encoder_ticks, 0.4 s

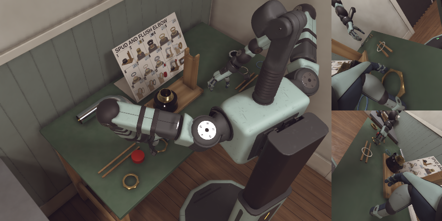R joints 121 41 21 118 2 -6 -95, 417 -156 876, 0 0 -100, 34 94 0, 68, tips 13 -1 104, 20 79 106, 5 79 105, -8 34 55. L joints 114 50 2 120 -12 -5 -120, 324 234 792, 0 0 -100, -26 97 0, 81, tips 13 9 103, 20 -88 104, 6 -89 105, -8 -34 55. Torso joints 755. Base. Camera -351 591 2013, 54 -31 -79, -50 -86 0
3425,2518,2291,3391,2071,1985,971,68,13,-1,104,20,79,106,5,79,105,-8,34,55,3343,2619,2068,3415,1909,1995,683,81,13,9,103,20,-88,104,6,-89,105,-8,-34,55,755,0,0,2048

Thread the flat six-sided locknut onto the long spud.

3425,2517,2292,3390,2071,1985,972,68,13,-1,104,20,78,106,5,79,105,-8,33,55,3339,2616,2070,3414,1911,1999,685,69,13,-1,104,20,-80,105,6,-84,105,-8,-34,55,755,0,0,2048
